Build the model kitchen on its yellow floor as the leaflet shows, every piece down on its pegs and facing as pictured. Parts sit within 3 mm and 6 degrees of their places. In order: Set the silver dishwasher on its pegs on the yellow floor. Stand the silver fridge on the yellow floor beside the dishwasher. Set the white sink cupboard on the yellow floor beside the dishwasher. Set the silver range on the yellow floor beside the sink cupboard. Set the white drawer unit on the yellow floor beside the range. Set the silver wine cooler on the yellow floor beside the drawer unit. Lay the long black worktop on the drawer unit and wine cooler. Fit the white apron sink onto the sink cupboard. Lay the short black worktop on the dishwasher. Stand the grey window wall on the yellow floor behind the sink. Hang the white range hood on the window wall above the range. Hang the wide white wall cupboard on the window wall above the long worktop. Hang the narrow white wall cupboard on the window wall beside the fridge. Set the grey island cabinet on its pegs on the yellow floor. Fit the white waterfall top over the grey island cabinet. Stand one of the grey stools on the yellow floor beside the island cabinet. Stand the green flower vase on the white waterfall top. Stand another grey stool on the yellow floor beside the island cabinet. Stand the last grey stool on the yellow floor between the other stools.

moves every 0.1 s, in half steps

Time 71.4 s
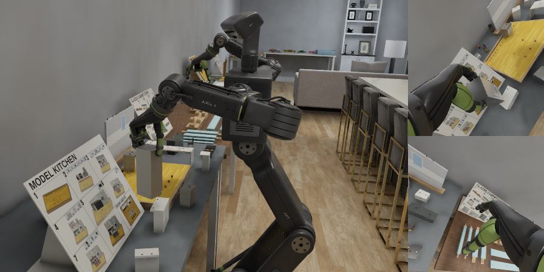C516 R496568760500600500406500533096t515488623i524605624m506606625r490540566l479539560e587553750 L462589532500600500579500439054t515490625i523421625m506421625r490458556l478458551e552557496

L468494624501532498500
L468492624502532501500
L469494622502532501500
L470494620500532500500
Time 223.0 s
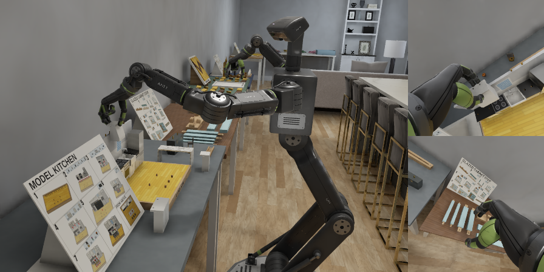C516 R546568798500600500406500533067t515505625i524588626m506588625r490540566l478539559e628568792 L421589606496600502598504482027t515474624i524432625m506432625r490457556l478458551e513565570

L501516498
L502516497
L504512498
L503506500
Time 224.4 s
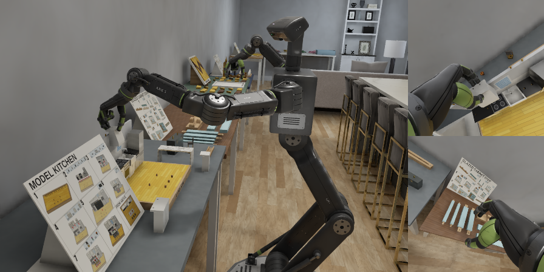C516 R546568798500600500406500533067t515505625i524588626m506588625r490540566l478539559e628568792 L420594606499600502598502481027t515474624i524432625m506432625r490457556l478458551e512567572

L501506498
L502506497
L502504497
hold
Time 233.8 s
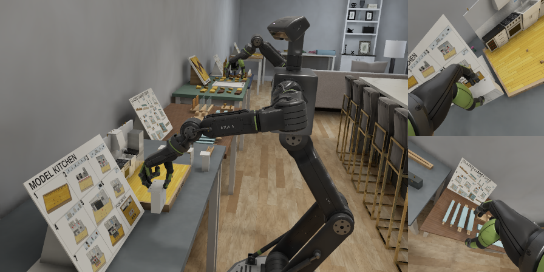C516 R546568797500600500406500533067t515505625i524588626m506588625r490540566l478539559e628568792 L467621547496600501599504488036t515480624i524428625m506428625r490457556l478458551e566561532

L463430599499502502500
L450436589500504500500
L436438577e420530527
L418442565500502500500
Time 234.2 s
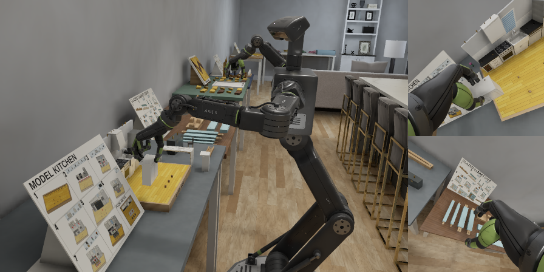C516 R546568797500600500406500533067t515505625i524588626m506588625r490540566l478539559e628568792 L458608564496600501599504486036t515480624i524429625m506428625r490457556l478458551e553567536

L405442556
L399446554502502501500
L399448551
L409458544499502502500
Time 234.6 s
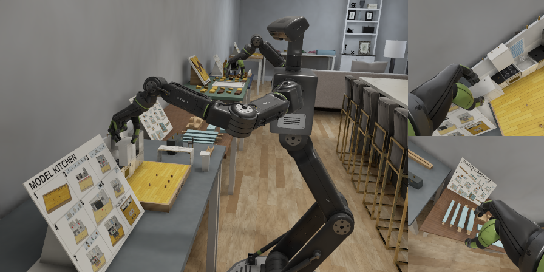C516 R546568797500600500406500533067t515505625i524588626m506588625r490540566l478539559e628568792 L434595578496600502599504485036t515480624i524429625m506428625r490457556l478458551e529570551

L424470535
L447488524499502502500
L469500513
L488508504
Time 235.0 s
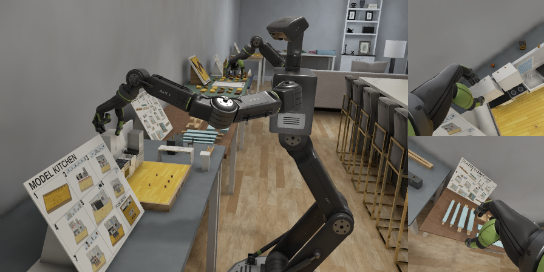C516 R546568798500600500406500533067t515505625i524588626m506588625r490540566l478539559e628568792 L421592584496600501599504484036t515480624i524429625m506428625r490457556l478458551e517567564

L498506499
hold
hold
hold
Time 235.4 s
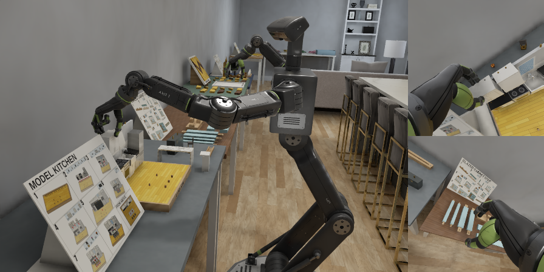C516 R546568797500600500406500533067t515505625i524588626m506588625r490540566l478539559e628568792 L421593584495600501599505484036t515480624i524429625m506428625r490457556l478458551e517568564

hold
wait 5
L504498498
hold
hold
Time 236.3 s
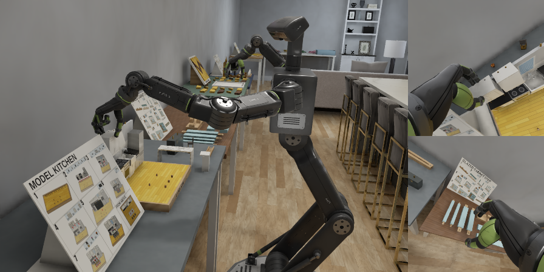C516 R546568797500600500406500533067t515505625i524588626m506588625r490540566l478539559e628568792 L421593584496600501599505484036t515480624i524429625m506428625r490457556l478458551e518568564

hold
Lt501478495
L499498502
L496498502498500499500
L495500504
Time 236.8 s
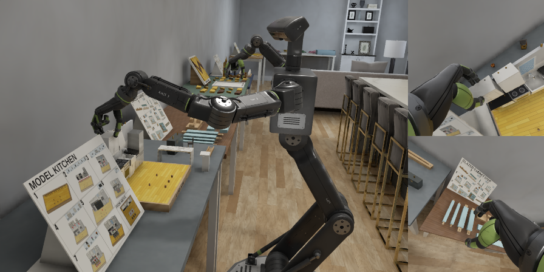C516 R546568797500600500406500533067t515505625i524588626m506588625r490540566l478539559e628568792 L420593584496600501599504484036t514480624i524429625m506428625r490457556l478458551e517568565

L496504502
L499506502501500498500
L500506500
L503504500500500500500
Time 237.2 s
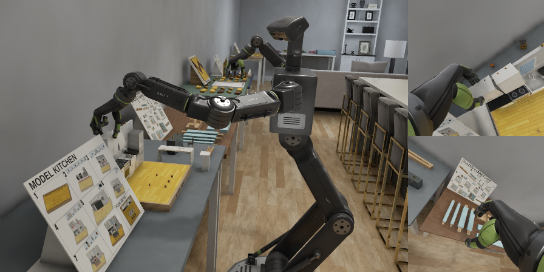C516 R546568797500600500406500533067t515505625i524588626m506588625r490540566l478539559e628568792 L419595585497600501599503484036t514480624i524429625m506428625r490457556l478458551e516568566

L503504500
L501506498
hold
hold
hold
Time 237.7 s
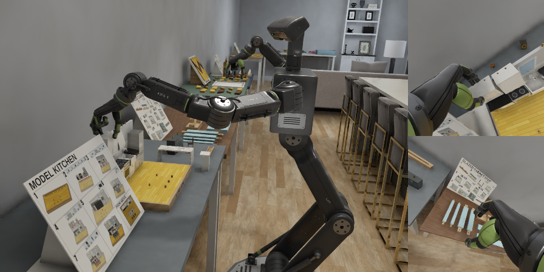C516 R546568798500600500406500533067t515505625i524588626m506588625r490540566l478539559e628568792 L419595585496600501599504484036t514480624i524429625m506429625r490457556l478458551e516568566

hold
L504504498
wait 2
L503502500
L503498500
L501494498
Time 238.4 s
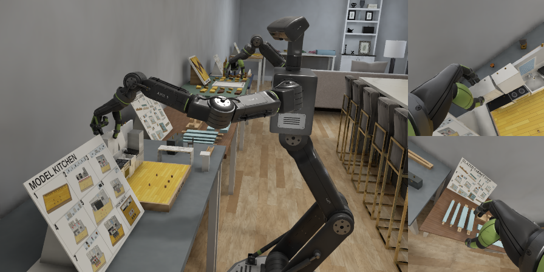C516 R546568797500600500406500533067t515505625i524588626m506588625r490540566l478539559e628568792 L419595585497600501599503484036t514480624i524429625m506429625r490457556l478458551e516568566

L501490498
L503488500500498500500
L502490501
hold
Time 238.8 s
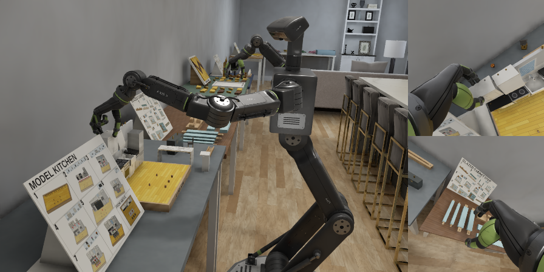C516 R546568797500600500406500533067t515505625i524588626m506588625r490540566l478539559e628568792 L419594585497600500599503484036t514480624i524429625m506429625r490457556l478458551e516567566

hold
hold
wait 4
L504498498501500498500t503478495
L503498500500498497500
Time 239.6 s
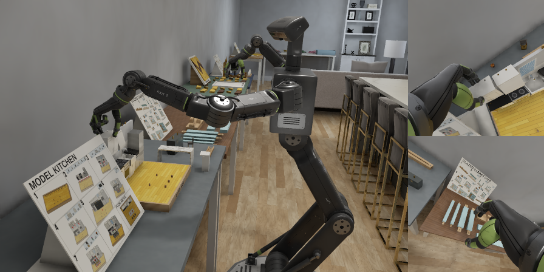C516 R546568797500600500406500533067t515505625i524588626m506588625r490540566l478539559e628568792 L419594585498600501599502485036t514480624i524429625m506429625r490457556l478458551e515567567

hold
L501498498
L501502498
L503504500
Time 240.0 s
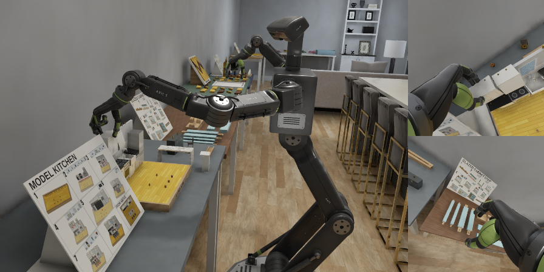C516 R546568797500600500406500533067t515505625i524588626m506588625r490540566l478539559e628568792 L419594585498600500599502485036t515480624i524429625m506429625r490457556l478458551e515567567

L503506500498500499500
L501506498
L501502498500500500500
L503500500
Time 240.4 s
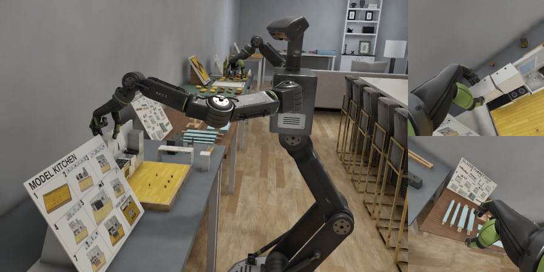C516 R546568797500600500406500533067t515505625i524588626m506588625r490540566l478539559e628568792 L419596585499600500599501485036t515480624i524429625m506429625r490457556l478458551e515568567

hold
hold
hold
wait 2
L503500500
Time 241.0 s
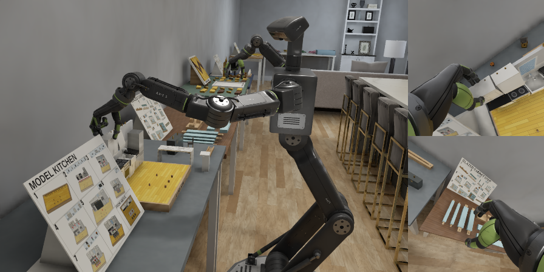C516 R546568797500600500406500533067t515505625i524588626m506588625r490540566l478539559e628568792 L419596585499600500599501485036t515480624i524429625m506429625r490457556l478458551e515568567

L504502498500500503500
L504504498
L504504498500500503500
hold
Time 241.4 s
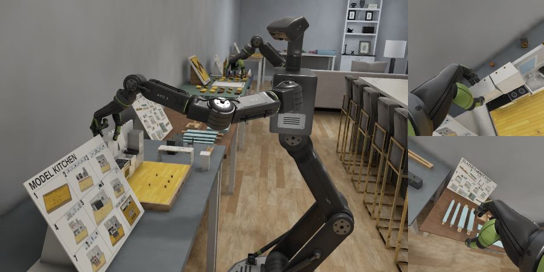C516 R546568797500600500406500533067t515505625i524588626m506588625r490540566l478539559e628568792 L419597585497600500599503485036t515480624i524429625m506429625r490457556l478458551e516569566

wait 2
Lt501488498i499505499m500505498
Lt500499500i500500501m500501500
Lt500502500i500498500m500498500
Lt500504500i500496500m500496500
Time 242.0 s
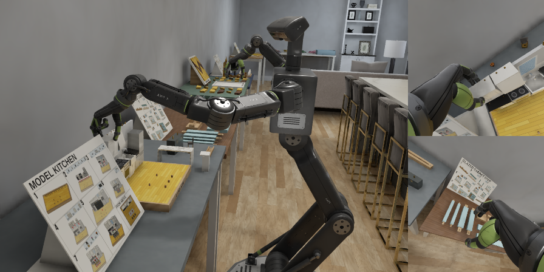C516 R546568797500600500406500533067t515505625i524588626m506588625r490540566l478539559e628568792 L419597585497600500599503485038t515481625i524428626m506428625r490457556l478458551e516569566

Lt500508500i500491500m500490500r500501502l500501501
Lr501504504l501502505
Lt500504500r500501505l500501503
Lm500499500r500501503l501502505
